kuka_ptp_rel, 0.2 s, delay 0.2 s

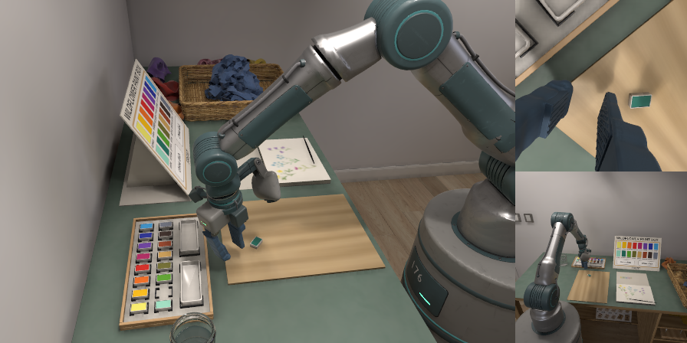R joints 5 44 90 -10 56 -124, 595 -87 56, -18 -14 -97, -79 -57 23, 30. Torso joints 161. Base. Camera 680 553 671, -16 -82 -55, -98 17 4

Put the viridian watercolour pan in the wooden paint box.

PTP_REL {A1 1.24, A2 -1.17, A3 4.15, A4 -2.40, A5 -4.00, A6 -2.72}
